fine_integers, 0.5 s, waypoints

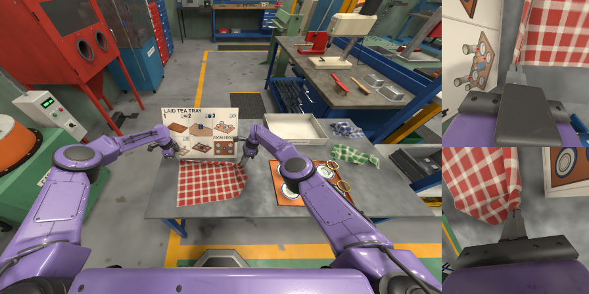R 601 -125 836, -26 26 -93, 96 0 -27, 2. L 614 251 852, -1 -18 -98, -100 0 1, 2. Base. Head 0 50. Camera 128 1 1541, 64 0 -77, 0 -100 0
60114,-12484,83606,-19881,-19234,45,188,61412,25072,85163,21297,-21180,1762,180,0,0,0,24,8721

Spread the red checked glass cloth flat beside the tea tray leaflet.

60275,-12614,83390,-19943,-19319,78,168,61762,25213,84919,21393,-21264,1827,12,-2,0,7,27,8721
